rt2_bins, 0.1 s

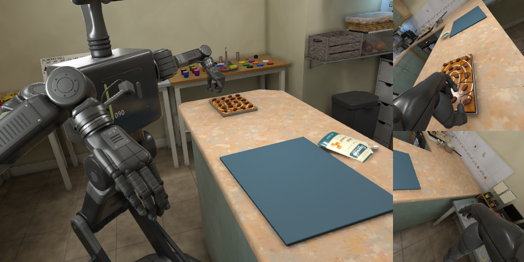R 400 -266 1133, 0 0 -100, 100 0 0, 96, tips 15 -12 123, 21 106 124, 4 106 125, -13 107 122, -28 104 102. L -102 694 968, -3 -8 -100, -97 23 1, 18, tips 17 -23 107, 17 -70 108, 6 -43 73, -10 -39 64, -22 -39 58. Base. Camera 781 -538 1458, -59 69 -42, 79 60 -10

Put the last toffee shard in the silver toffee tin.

0 128 128 128 128 128 128 0 128 128 128 128 128 128 128 128 128 128 128 128 128 128 128 128 128 132 130 128 138 206 128 128 128 128 128 128 128 128 128 128 128 128 128 128 128 128 128 128
